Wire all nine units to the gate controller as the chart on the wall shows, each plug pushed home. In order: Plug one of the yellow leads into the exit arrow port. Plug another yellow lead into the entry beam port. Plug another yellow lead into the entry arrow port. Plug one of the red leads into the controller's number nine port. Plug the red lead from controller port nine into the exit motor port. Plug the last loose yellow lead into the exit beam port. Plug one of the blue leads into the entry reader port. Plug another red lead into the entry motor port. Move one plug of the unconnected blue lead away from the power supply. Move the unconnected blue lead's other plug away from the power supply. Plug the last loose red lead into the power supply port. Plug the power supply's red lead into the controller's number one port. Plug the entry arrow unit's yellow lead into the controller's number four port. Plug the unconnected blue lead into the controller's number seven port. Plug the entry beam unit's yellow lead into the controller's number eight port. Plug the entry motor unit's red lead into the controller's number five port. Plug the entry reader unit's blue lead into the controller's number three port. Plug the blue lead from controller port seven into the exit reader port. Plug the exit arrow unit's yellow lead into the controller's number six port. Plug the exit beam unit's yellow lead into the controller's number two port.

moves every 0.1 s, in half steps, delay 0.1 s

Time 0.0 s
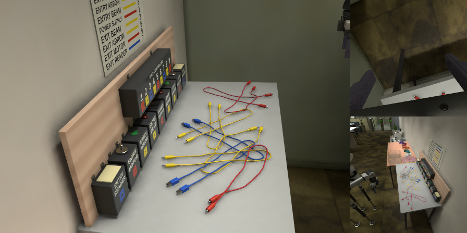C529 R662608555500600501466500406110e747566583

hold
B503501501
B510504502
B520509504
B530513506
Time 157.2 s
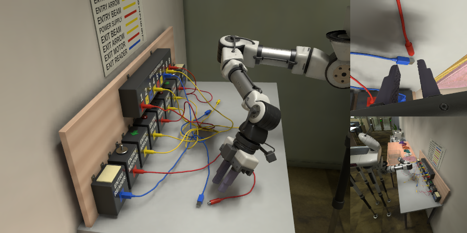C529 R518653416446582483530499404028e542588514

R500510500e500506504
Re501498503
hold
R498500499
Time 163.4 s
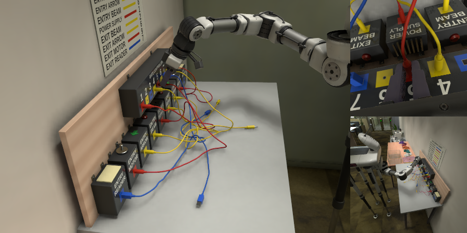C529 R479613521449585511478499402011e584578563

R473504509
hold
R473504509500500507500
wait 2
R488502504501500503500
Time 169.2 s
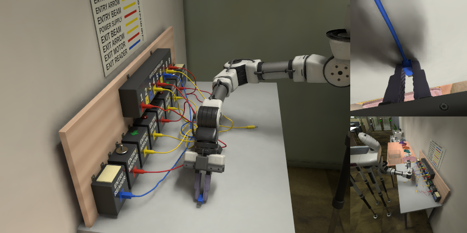C529 R506661418483584448595500469013e551612532

R500430519502512501500
R499412531500526500500e508444524
R492404552500540500500
R488410573501548498500
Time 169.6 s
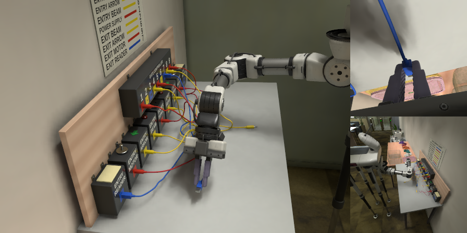C529 R506646423476584451590501457013e553602537

R484424595501556498500
R481438607500560500500e547450556
R480446613500564500500e549450553
R478448615500566500500e547452545
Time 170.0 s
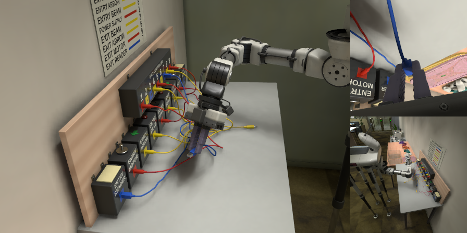C529 R503631443459584464566500425013e562592549

R479450617500568500500e546456539
R481452618500568500500e543458533
R482450617501564498500e539458525
R478450615501562498500e536458521
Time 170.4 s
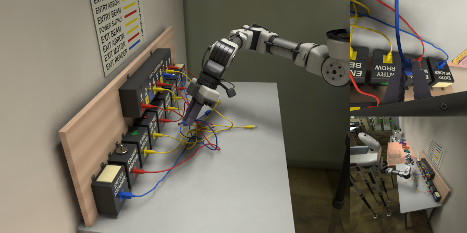C529 R499620468447584486524499403013e571583556

R467458614500556500500e531466515
R452468607502550501500e519474507
R435484586502536501500e499484494
R426498564500524500500
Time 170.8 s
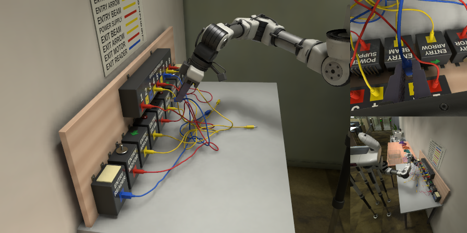C529 R491612490446584507485499401013e575578558

R435506539500512500500
R454510520
R477506506
R492502502
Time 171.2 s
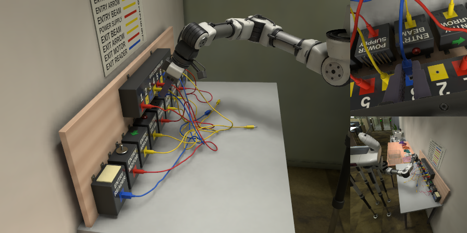C529 R479613498448584511478499403013e572579556

hold
hold
hold
hold
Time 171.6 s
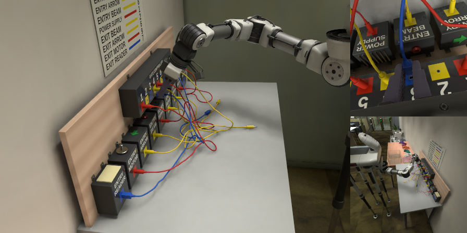C529 R478613498447584511478499402013e572579556

hold
hold
R496500500
R493498500
R491500499
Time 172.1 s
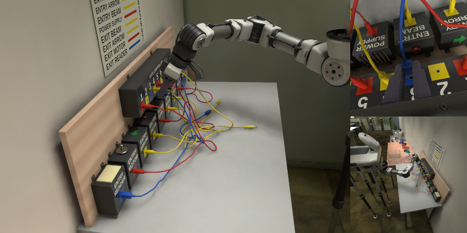C529 R478613498447584511478499402013e571579555

R490500501
R489500502
R491500503
R489500502
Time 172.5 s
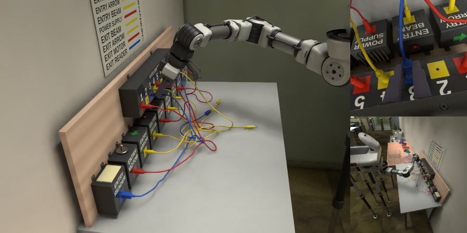C529 R476613498448584511478499403013e570580554

R486500503
R483500504
R485502505501500503500
R482502505
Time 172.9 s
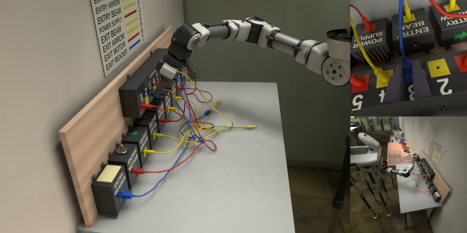C529 R475613499448585511478499403013e569580554

R480502506501500506500e498494496
R476504508
R475504510
R477504509501502506500
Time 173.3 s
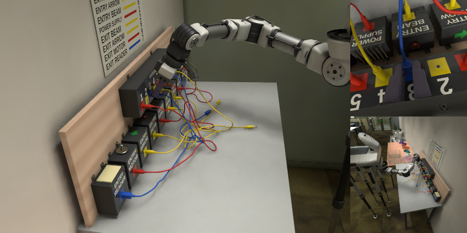C529 R474613499448585511478499402013e569579553

R474504511502502508500
hold
hold
R488502504501500503500
